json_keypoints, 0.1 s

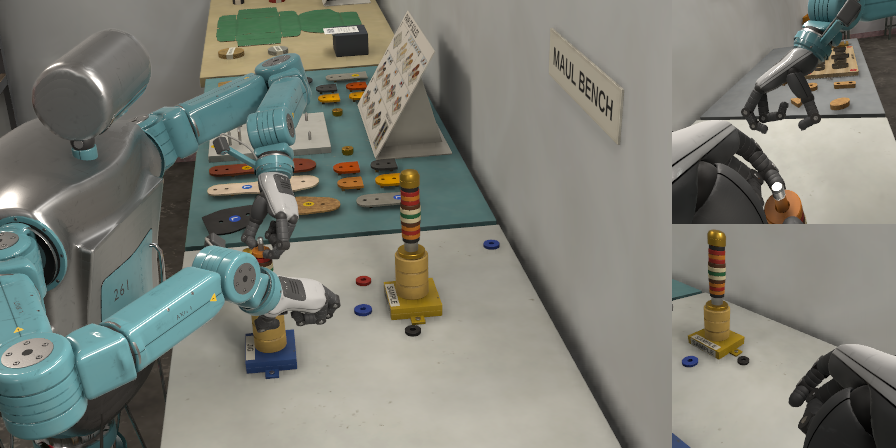R 467 -93 151, -23 45 -86, 89 46 1, 32, tips 16 14 108, 16 79 108, 6 43 74. L 374 34 190, -31 -40 -86, -77 63 -1, 15, tips 17 -25 106, 18 -65 107, 7 -45 63. Base. Camera 844 -1277 902, -23 87 -43, 97 23 -5
{"right": {"points": [493.9, -146.9, 255.1, 443.7, -105.0, 151.1, 489.7, -81.1, 151.5], "thumb": [16.1, 14.3, 108.1], "index": [15.7, 79.0, 108.2], "middle": [6.0, 43.3, 73.8]}, "left": {"points": [411.2, 81.6, 294.0, 360.4, 45.0, 190.1, 387.7, 22.6, 190.6], "thumb": [17.4, -24.8, 105.7], "index": [17.8, -65.3, 107.3], "middle": [6.5, -44.9, 63.4]}, "base": [0.0, 0.0, 0.000]}

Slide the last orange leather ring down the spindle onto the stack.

{"right": {"points": [493.9, -146.9, 255.0, 443.6, -105.1, 151.1, 489.8, -81.0, 151.5], "thumb": [15.5, 13.9, 107.9], "index": [15.3, 79.1, 108.2], "middle": [5.8, 44.0, 73.2]}, "left": {"points": [411.2, 81.6, 295.0, 360.8, 44.7, 191.1, 387.4, 22.9, 191.6], "middle": [6.6, -44.9, 63.5]}}
